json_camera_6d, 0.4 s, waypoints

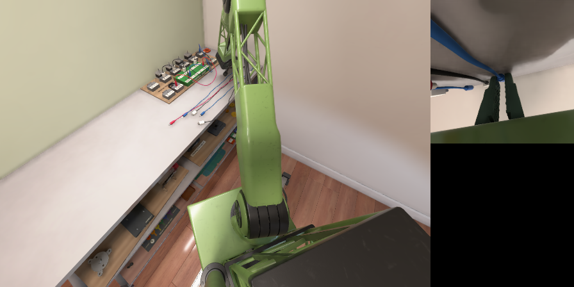R 168 -560 1146, 46 -23 86, -83 -47 32, 11. Base. Head -20 55. Camera 632, 0 -57 -82
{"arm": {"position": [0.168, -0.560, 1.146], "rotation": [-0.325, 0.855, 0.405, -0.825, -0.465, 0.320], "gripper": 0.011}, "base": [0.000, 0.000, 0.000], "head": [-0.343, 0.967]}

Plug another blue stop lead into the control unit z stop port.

{"arm": {"position": [0.169, -0.566, 1.137], "rotation": [-0.343, 0.863, 0.372, -0.820, -0.468, 0.329], "gripper": 0.000}, "base": [0.000, 0.000, 0.000], "head": [-0.341, 0.967]}
